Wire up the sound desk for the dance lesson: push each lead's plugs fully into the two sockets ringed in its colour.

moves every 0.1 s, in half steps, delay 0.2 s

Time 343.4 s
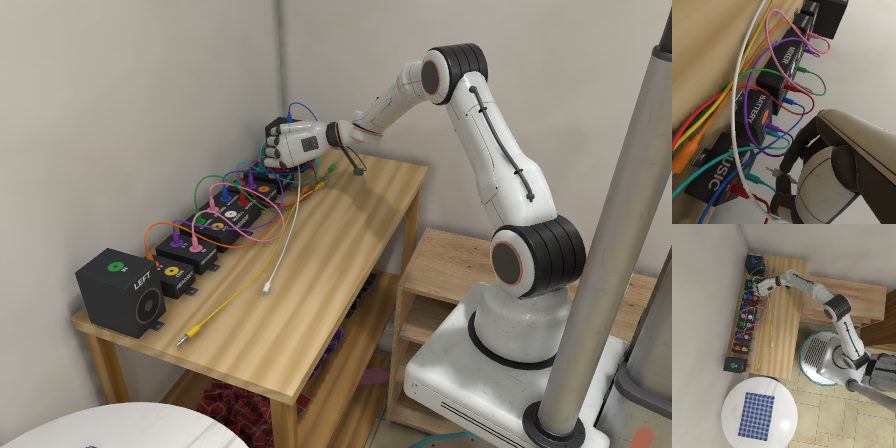C533 R458669590436536568427500431000t524553655i526578657m509565587r486562578l468560571e556582493

hold
R500498498
hold
Rm500500501r499499501
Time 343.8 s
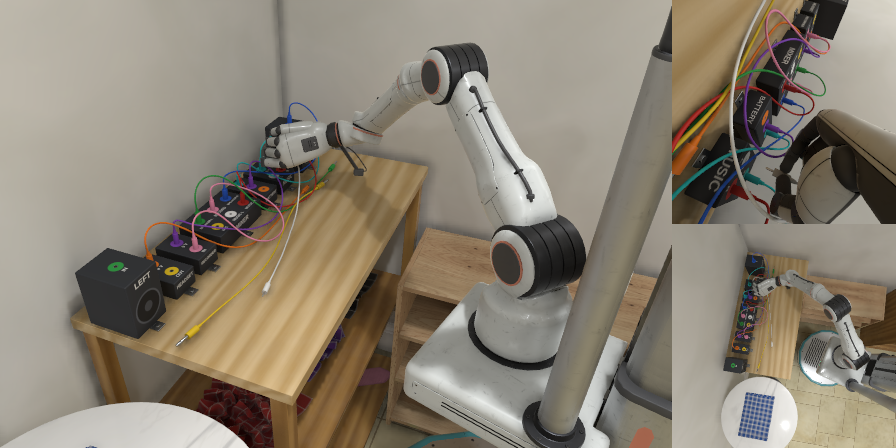C533 R458670589436536568427500431000t524553655i526578657m509564588r486562578l469560571e556582493

hold
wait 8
R501500498
R501508498
R501520498
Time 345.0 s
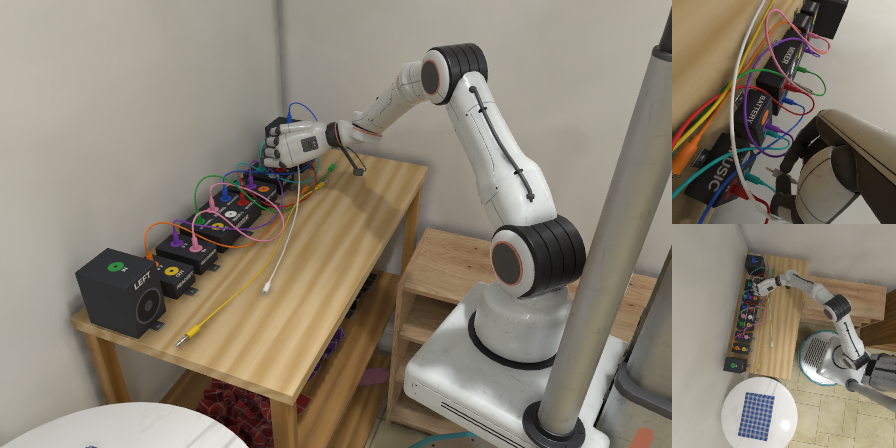C533 R458670590436536568427500431000t524553655i526578657m509564589r485561579l469560572e556582493

R502524500
R502524500
R502518500
R501514498
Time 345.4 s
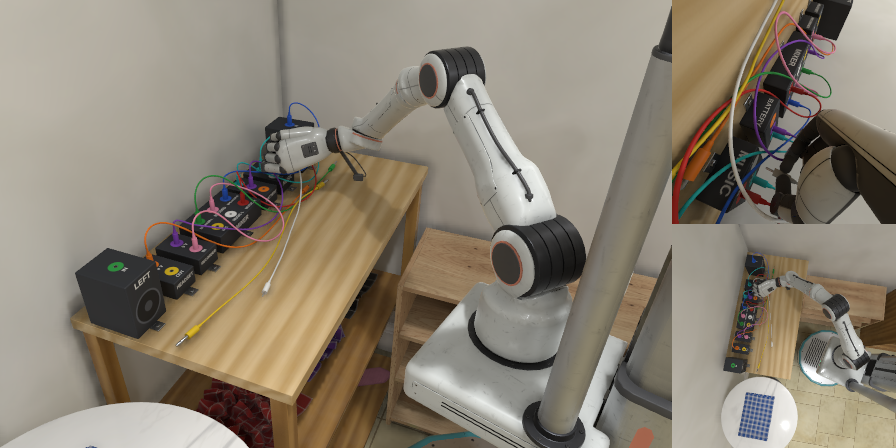C533 R458675590436536568427500431000t524553655i526578657m509564589r485561579l469560572e555585495

R500510498
R500508498
R501506498
R501504498
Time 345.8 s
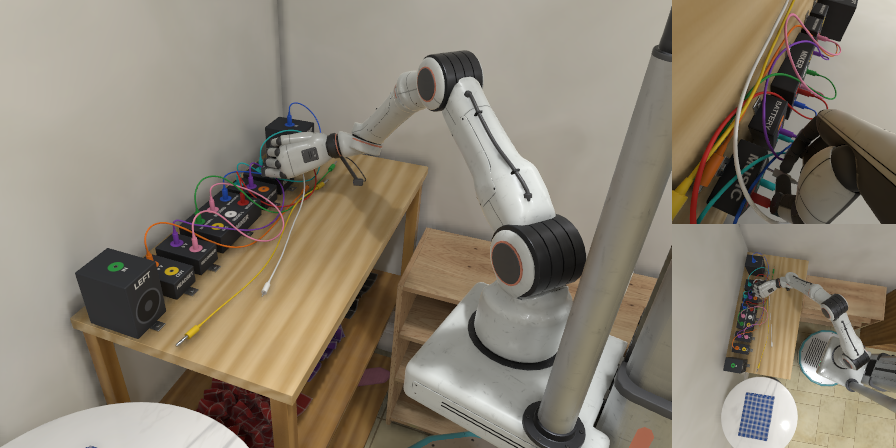C533 R458677590436536568427500431000t524553655i526578657m509564589r485561579l469560572e555586496

R501504498
R501504498
Rt502511495i502489494
Rt502514494i503487493l500500501
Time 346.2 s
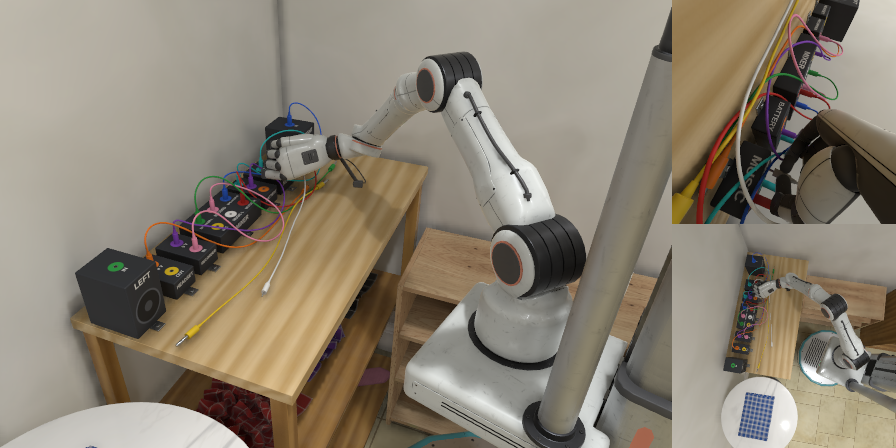C533 R458679590436536568427500431000t524553655i526578657m509564589r485561579l469560572e555587496

Rt502516492i503485491
Rt503518491i504483490
Rt504519490i504480488
Rt503515492i503484491m500501499r500501499l501500499
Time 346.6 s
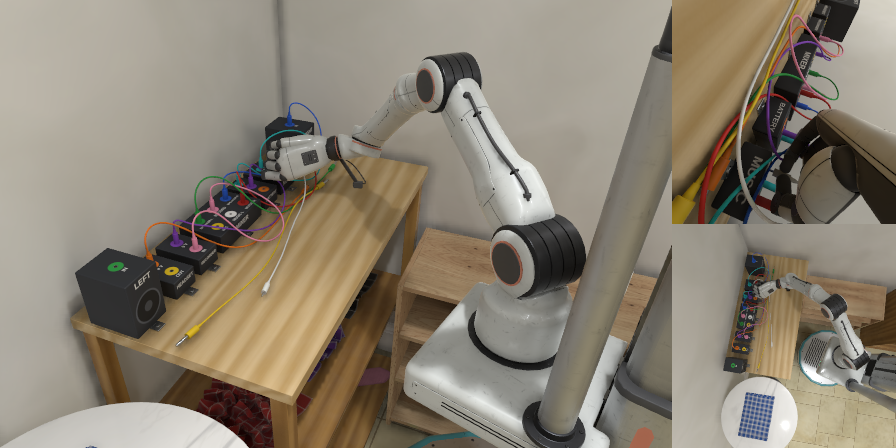C533 R458679590436536568427500431000t523553655i526578658m509564589r485561580l468560572e555587496

Rt502511494i502488493
Rt503513494i503487493
Rt502512494i502488493
Rt503516492i503484491m500499501l501500501
